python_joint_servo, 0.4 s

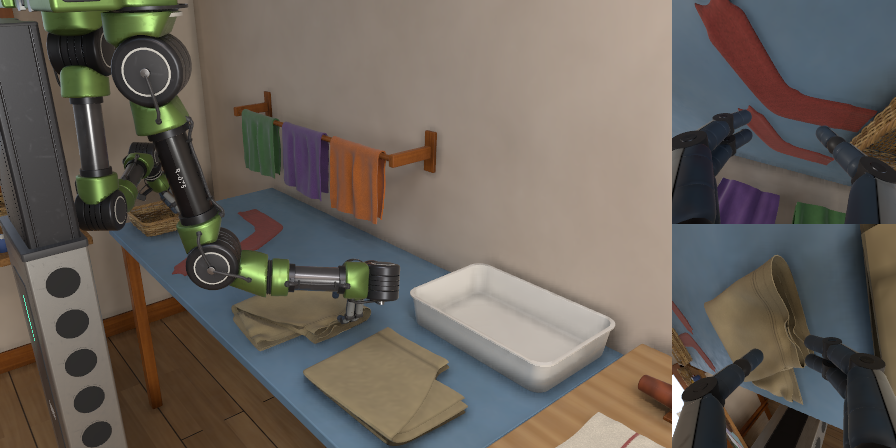R joints 32 5 79 70 -109 80, 450 -254 88, 6 55 -83, -19 -81 -55, 45, tips 0 -32 146, 12 30 147, -12 30 147. L joints 51 -14 118 -4 -67 -130, 354 477 141, 43 -16 -89, 0 98 -18, 70, tips 0 44 145, 12 -43 147, -12 -43 147. Torso joints 738. Base. Camera -294 -1265 811, 55 75 -38, 80 -60 -3
right.servo_j([0.560, 0.081, 1.381, 1.228, -1.908, 1.404])
right.gripper.move(0.045)
right.move_thumb(0.000, -0.032, 0.146)
right.move_index(0.012, 0.030, 0.147)
right.move_middle(-0.012, 0.030, 0.147)
left.servo_j([0.898, -0.250, 2.065, -0.068, -1.169, -2.267])
left.gripper.move(0.070)
left.move_thumb(0.000, 0.044, 0.145)
left.move_index(0.012, -0.043, 0.147)
left.move_middle(-0.012, -0.043, 0.147)
torso.move(0.738)
base.move(0.000, 0.000, 0.000)

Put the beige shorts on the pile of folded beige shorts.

right.servo_j([0.505, -0.058, 1.695, 1.078, -1.775, 1.472])
right.move_middle(-0.012, 0.031, 0.147)
left.gripper.move(0.071)
left.move_index(0.012, -0.044, 0.147)
left.move_middle(-0.012, -0.042, 0.147)
